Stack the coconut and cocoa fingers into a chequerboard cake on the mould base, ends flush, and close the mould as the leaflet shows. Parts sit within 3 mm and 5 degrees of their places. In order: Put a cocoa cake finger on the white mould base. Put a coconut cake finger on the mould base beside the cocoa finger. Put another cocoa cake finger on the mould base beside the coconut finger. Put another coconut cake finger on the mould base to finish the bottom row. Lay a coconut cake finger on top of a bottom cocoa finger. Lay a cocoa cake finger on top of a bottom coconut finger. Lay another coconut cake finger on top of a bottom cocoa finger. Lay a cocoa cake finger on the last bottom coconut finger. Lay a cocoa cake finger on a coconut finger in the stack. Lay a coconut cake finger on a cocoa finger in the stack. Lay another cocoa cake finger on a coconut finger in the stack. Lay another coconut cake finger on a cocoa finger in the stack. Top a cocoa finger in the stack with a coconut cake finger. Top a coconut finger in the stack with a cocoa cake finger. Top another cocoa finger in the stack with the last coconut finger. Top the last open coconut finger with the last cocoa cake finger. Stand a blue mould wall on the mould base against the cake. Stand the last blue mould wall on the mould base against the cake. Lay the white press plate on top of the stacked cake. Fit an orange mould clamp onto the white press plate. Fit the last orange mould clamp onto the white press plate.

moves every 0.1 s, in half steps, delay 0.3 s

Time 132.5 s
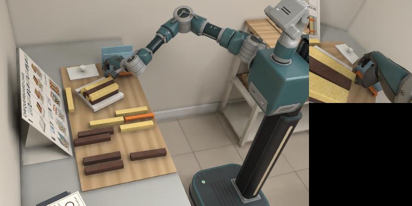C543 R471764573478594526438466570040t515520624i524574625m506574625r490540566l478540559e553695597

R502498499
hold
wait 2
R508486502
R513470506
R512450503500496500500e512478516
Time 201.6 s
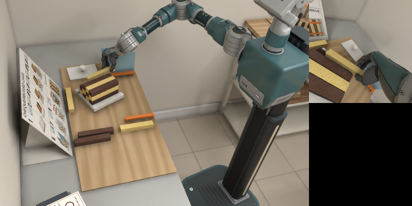C543 R470755572497600497431500573017t516530624i524562625m506561625r490542556l478542551e550685607

hold
Rt499508498r500501500
hold
hold
Rt500504499i500499499m500497499
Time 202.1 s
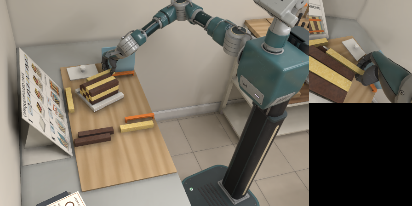C543 R470758572496600496431500573017t516530624i524562625m506561625r490542556l478542551e550685607

Rt501500500i500501500m500499500r500499500
Rt500499500m500501500
Rt500499500i500502500m500502500
Rt500498500i500502500m500503500
Rt500498500i500503500m500503500
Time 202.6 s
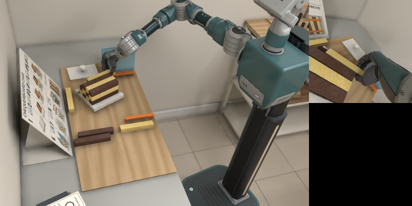C543 R470758572496600496431500573019t516528624i524563625m506561625r490543556l478542551e550685607

Rt500492500i500508501m500510500r500499503l500499503
Rt500492500i500509500m500510500r500499504
Rt500494500i500507500r500497505l501498506
Rr500499506l500499504
Rl500500503
Rr500501503l500500502
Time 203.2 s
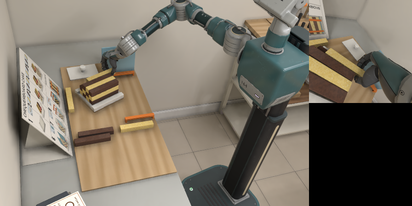C543 R470758572496600496431500573035t515521624i524571625m506571625r490541559l478541553e550685607

Rr500500502
R503496499
R510496503502496501500l501500501
R521494511504490505500
R528496516507484508500
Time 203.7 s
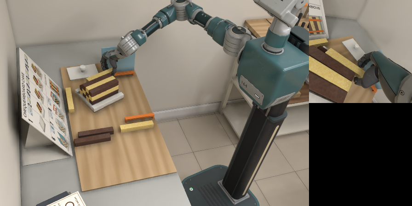C543 R470758572496600496431500573040t515519624i524574625m506574625r490540565l478540558e550685607

R527496518510478512500l500500501
R522496514511474513500
R521496511511474513500
R514494507511474514500
R504496509511472514500
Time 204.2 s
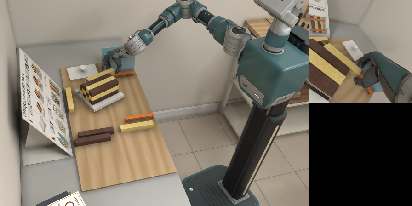C543 R474757575490599501423492563040t515519624i524574625m506574625r490540566l479539559e556685611

R495498511511472513500
R490498511511472513500e524500510
R490496511512472515500
R492496512512472515500
R490496506510478512500
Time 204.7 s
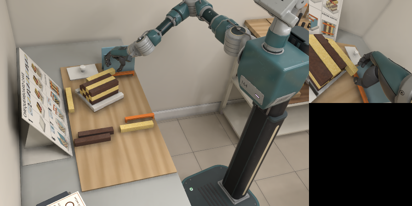C543 R474757578477597507412477541040t515519624i524574625m506574625r490540566l479539560e564683616

R487498495
R485498486
R484498483499500502500
R487498486
R487498486
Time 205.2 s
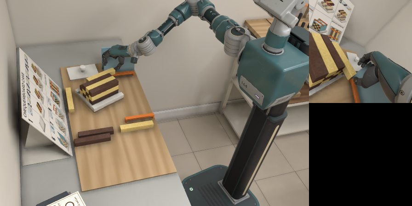C543 R471756579467594509409466523040t515519624i524574625m506574625r490540566l479539560e568683617

R489496487
R489496487
R489498487
R487498486
R489498486
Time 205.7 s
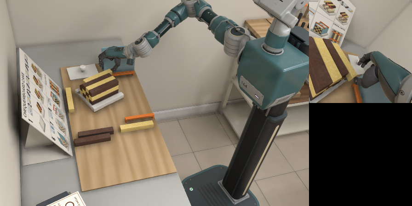C543 R467756576467594509409466523040t515519624i524574625m506574625r490540566l479539560e563684615

R492498489
R496498494
hold
hold
hold
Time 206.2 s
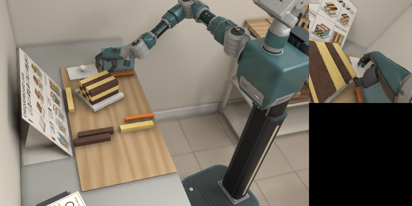C543 R463756573467594509409466523040t515519624i524574625m506574625r490540566l479539560e560685613

R503498499
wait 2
R507484504
R512470506
R508452502501498498500
R495444493499496497500
R472442472497488492500
R450448452497480485500
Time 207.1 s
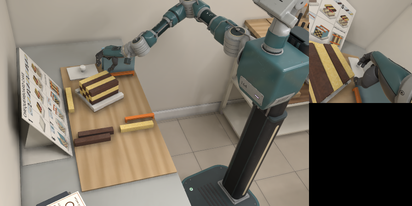C543 R464752574467594509409466523040t515519624i524574625m506574625r490540566l479539560e561685614

R430462435497472480500
R421476426498468479500
R420486423499468479500
R422492424501468480500
R424508425501468480500e411484416
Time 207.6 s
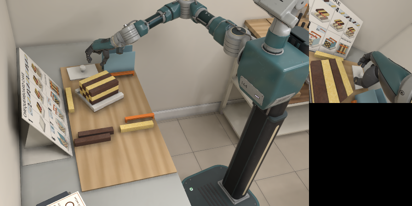C543 R453741563477597502403477509040t515519624i524574625m506574625r490540566l479539560e556685611

R428528427500468482500e414484404
R439554439503474486500
R456584455504480488500
R472594472504486493500
R486592484502492496500
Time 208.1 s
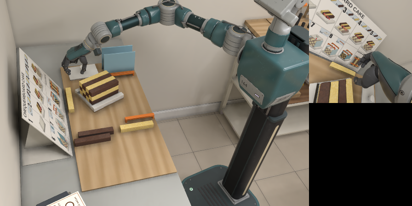C543 R433743544495600498402495481040t515519624i524574625m506574625r490540566l479539560e534683591

R498576495
R504554497
R504528500
hold
hold
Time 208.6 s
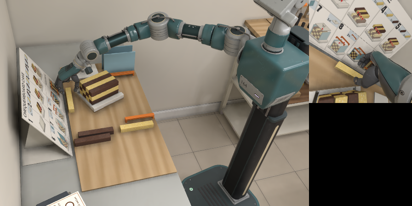C543 R427765538501600500404501472040t515519624i524574625m506574625r490540566l479539560e525693574

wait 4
R505496498
hold
hold
hold
R503520499t500505500i500496500m500495500
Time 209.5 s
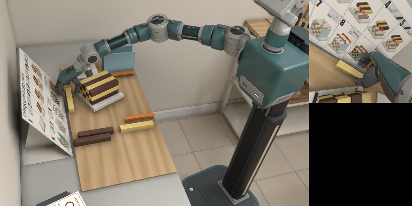C543 R427767538500600500404500472040t515519624i524574625m506574625r490540566l479539560e524695573

R502542501
R502546501i500496500e492526476
R503532499t500504500i500496500m500495500e494518481
R503514499t499504500i500496500e497512487
R505502498i500496500m500495500e497508492
Rt500504500i500496500m500495500e499504493
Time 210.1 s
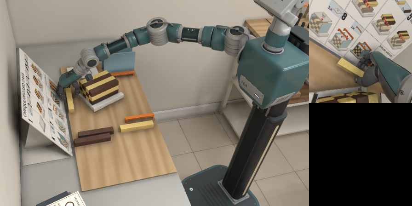C543 R427774538501600500404501472032t516523624i524570625m506569625r490540566l479539560e524698571

Rt500504500i500496500m500495500
Rt500499500i500496500m500501500
Rt500501499i500501500m500499499
Rt500506499i499499500m500497499l500500499
Rt501512497i499497499m500494498r500500497l500500497
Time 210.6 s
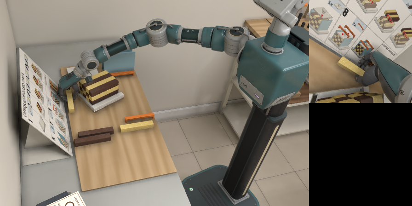C543 R427776538500600500404500473023t515527625i524564625m506564626r490540566l479539560e524699570

hold
Ri500495499m500494498r500500497l501500497
Rr500500497l501501498
Rl501501498
Rr500500497l500500498
R505492498r500500497l500500498
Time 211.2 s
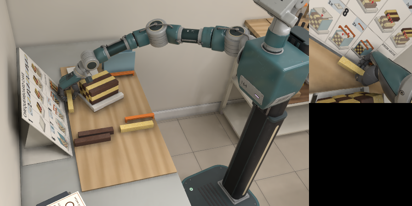C543 R427776538500600500404500473019t515529624i524563625m506563625r491540562l479540556e524699570

R505472498
R504448500r499501498l500501498
R507422499500502500500
R512404502500506500500
R524396501500516500500r500501499l500501499
R534400504500526500500e520448544
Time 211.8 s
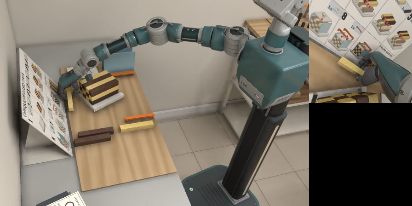C543 R427772538500600500404500473017t515530624i524562625m506562625r490540558l479541553e524696572

R542418506500532500500e522454541
R548440507500536500500r500501499l500500499
R551462506500538500500
R551476506500540500500
R549486505501540498500
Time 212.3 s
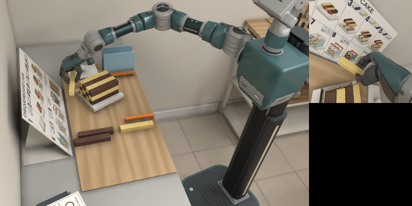C543 R433748539500600500401500488017t515530624i524562625m506562625r490541557l478542551e528684583

R549492505501538498500
R549496505500538500500
R550498508500538500500
R550500508500538500500
R549502505501538498500
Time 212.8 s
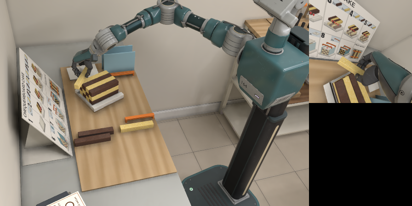C543 R445742541500600500403500522017t515530624i524562625m506562625r490542556l478542551e533681589

R549502505501538498500
R549500505501538498500
R546500506500536500500e499494497
R543502504500532500500
R534506504500524500500
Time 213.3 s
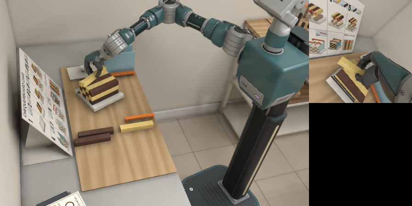C543 R457742543500600500416500554017t515530624i524562625m506562625r490542556l478542551e534682591

R526512502501518498500
hold
R505502498
hold
hold
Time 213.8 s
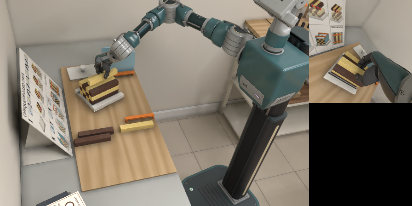C543 R466744545500600500432500573017t515530624i524562625m506562625r490542556l478542551e534681591

Rt500507499r500501500
hold
Rt500508499i499496499m500494498
hold
hold
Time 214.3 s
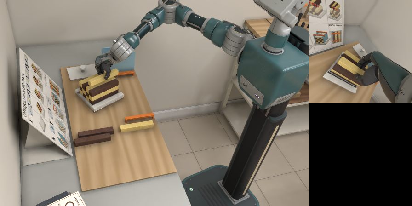C543 R466744545500600500433500574017t515530624i524562625m506562625r490542556l478542551e534681591

hold
R505522494498500499500
R507542490497500496500
R506540492
R502522496
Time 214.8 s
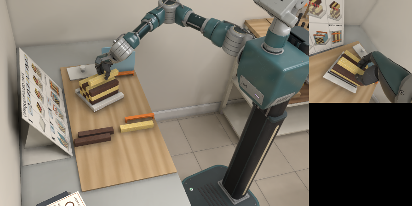C543 R466744545500600500433500574017t515529625i523562625m507561625r490543556l478542551e534681591

R503510499
R503506499
hold
hold
hold
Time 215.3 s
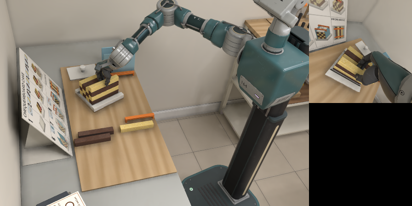C543 R467752544502600499433502574017t515529625i523562625m507561625r490543556l478542551e533683590

hold
hold
R502500501
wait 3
Rt500505499i500498499m500497499
Rt500499500i500499500m500499500
Ri500501500m500501500
Rt500499500i500502500m500502500
Rt500499500i500503500m500503500
Rt500498500i500503500m500503500
Rt500492500i500508500m500509500r500499502l500499503
Rt500491499i500509500m500510500r500498506
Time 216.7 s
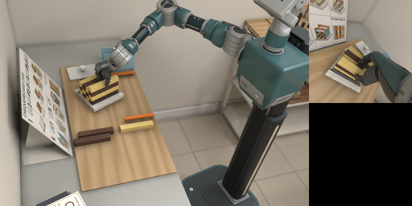C543 R467753544502600499433502574020t515527625i524563625m507562625r490543556l478542551e533684589

Rt500494500r500499505l501498506
Ri500504500r500499503l500499504
Rr500500502l500500503
Rr500500502l500500502
Rr500500503
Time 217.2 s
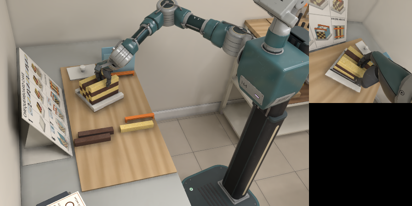C543 R467753544502600499433502574039t515519624i524573625m507573625r490541561l478540554e533684589

hold
R505484496r500500502l501500501
R505464491
R509452473500506500500r500499501
R516456447502514501500l500499501
R522472419502520501500e461488440
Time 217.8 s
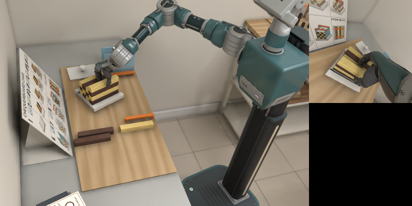C543 R467751543502600499433502574041t515519625i524574625m507574625r490541565l479540558e533684589

R524490405501522503500e454492423
R527504399501524503500e457498417
R528512402502524501500
R526516401502524501500
R525524403502524501500
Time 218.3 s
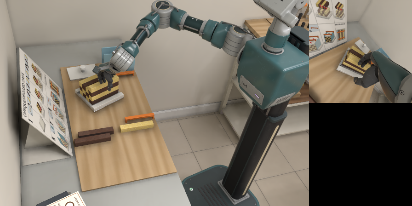C543 R471744526501600499444501583041t515519625i524574625m507574625r490540566l479539560e526681579

R524540409502522501500
R524556418499520502500
R520568436499516502500e491536426
R514574455500512500500
R509570473500506500500
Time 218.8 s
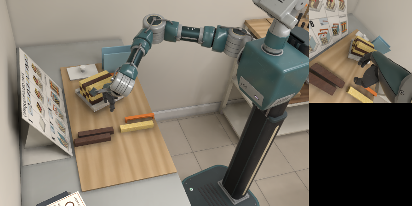C543 R477751502500600501463499593041t515519625i524574625m507574625r490540566l479539560e518685555

R506558488
R503534495499500502500
R503514499
hold
hold
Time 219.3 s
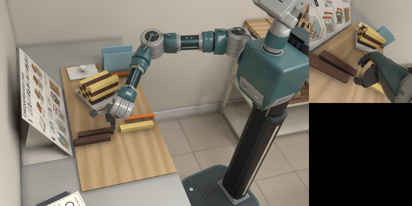C543 R479768494500600501470500595041t515519625i524574625m507574625r490540566l479539560e517695541

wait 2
R504514505500502500500
R507530508
R506534505
R502526501
R499516497
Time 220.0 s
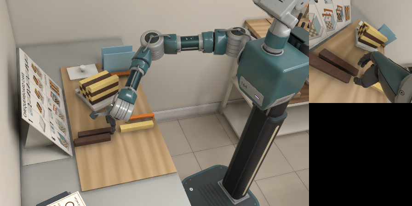C543 R480771494500600500471500596041t515519625i524574625m507574625r490540566l479539560e517696541

R495508497
R487502495
R483500494
R481498493
R483496494
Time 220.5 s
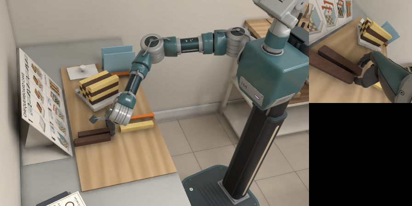C543 R479777494500600500471500596041t515519625i524574625m507574625r490540566l479539560e518700540

R489498495499500502500
R496498498
Re501496498
hold
Rt501501499
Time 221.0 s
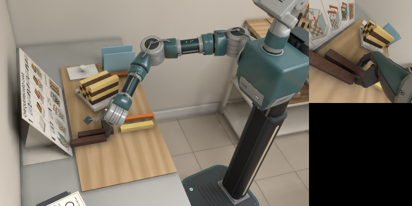C543 R474777493500600500471500596041t515519625i524574625m507574625r490540566l479539560e518700537

hold
hold
hold
R504498500t500502500i500498500m499497500
R507498499t500504500i500495500m499495500
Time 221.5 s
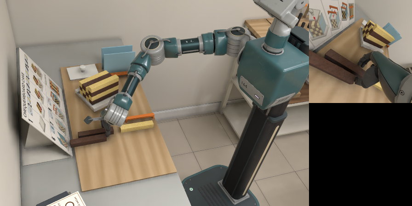C543 R474777493500600500471500596040t515520624i524574625m507574625r490540566l479539560e518699537

Rm500495500
Rt500503501i500495500m500495500
Rt500503501i500495500m500495500
Rt500503500m500495500
Rt500505500i500495500m500495500
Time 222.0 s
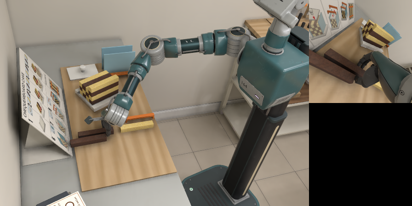C543 R475777493500600500471500596032t515523624i524570625m506569625r490540566l479539560e518699537

Rt500505500i500495500m500495500
Rt500500499i500495500m500499500
Rt500503499i500499500m500498499
Rt501508498i499498499m500497498r500501499l500501499
Rt501513498i499498499m500495498r500500497l501500497
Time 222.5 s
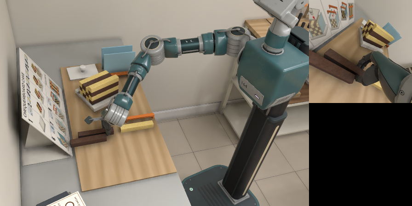C543 R475777493500600500471500596022t515526625i524564626m506563626r490540566l479539560e518699537

Rt501511497i499497498l501501497
Ri500495498m500494498r500500497
Rt500509498r500500497l501500498
Rl500500498
Rr500500497l500500498
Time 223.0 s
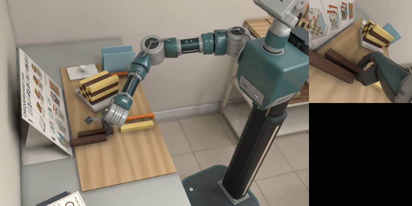C543 R475777493500600500471500596019t515529624i523563625m506563625r490540563l479540557e518699537

R503494499
R502472501r500500497l500501498
R503446504
R504420513498498499500
R506408528499496497500r499501499l500501498e495448545
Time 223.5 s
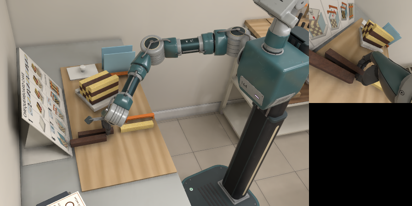C543 R475776493500600500471500596017t515530624i524562625m507562625r491540559l479540554e518699537

R505404552501492498500
R506412571502488501500
R508428590500484500500r500501499
R507442600500482500500
R506456607501480498500
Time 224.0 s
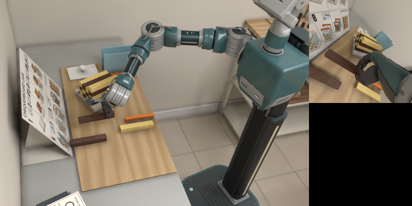C543 R475755501500600500467500594017t515530624i524562625m507562625r490541557l478541551e517689547

R509466610501480498500r500502499e545480609
R508472612501480498500e553482606
R509476613500480500500
R509478613500482500500
R509478613500482500500
